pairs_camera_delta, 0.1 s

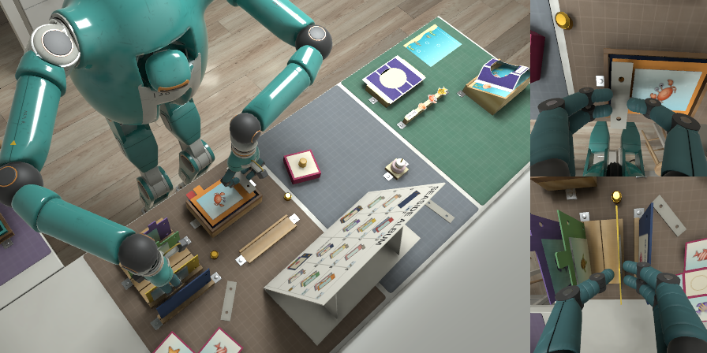R -231 230 1112, 2 37 93, 65 70 -30, 12, tips 0 -15 145, 12 14 147, -12 14 147. L -64 5 1307, -8 49 87, -76 53 -37, 17, tips 0 19 130, 12 -15 131, -12 -15 131. Base. Camera 2016, 6 -49 -87

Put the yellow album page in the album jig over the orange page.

R: position x=+0 y=+0 z=+0 grip=-2 thumb thumb_x=+0 thumb_y=+2 thumb_z=+0 index index_x=+0 index_y=-2 index_z=+0 middle middle_x=+0 middle_y=-3 middle_z=+0 | L: position x=+0 y=+0 z=+0 rotation rx=+0.1 ry=+0.0 rz=+0.0 grip=-15 thumb thumb_x=+0 thumb_y=-8 thumb_z=-4 index index_x=+0 index_y=+6 index_z=-4 middle middle_x=+0 middle_y=+6 middle_z=-3
